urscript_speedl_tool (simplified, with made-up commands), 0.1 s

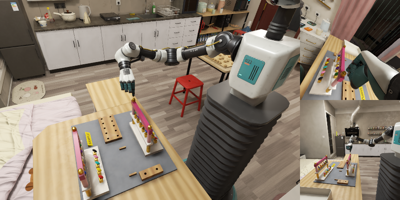R -67 555 748, 16 94 -30, 18 -33 -93, 0, tips 21 44 81, 18 47 124, 6 44 75, -10 40 66, -22 39 59. Base. Camera 801, 3 62 79, 100 -5 0

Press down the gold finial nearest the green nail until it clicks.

speedl(in_tool([-0.001, 0.000, 0.009, 0.00, 0.00, 0.00]), a=5)
rq_move(255)
set_thumb([0.000, 0.000, 0.000])
set_index([0.000, 0.000, 0.000])
set_middle([0.000, 0.000, 0.000])
set_ring([0.000, 0.000, 0.000])
set_little([0.000, 0.000, 0.000])
set_base([0.000, 0.000, 0.00])
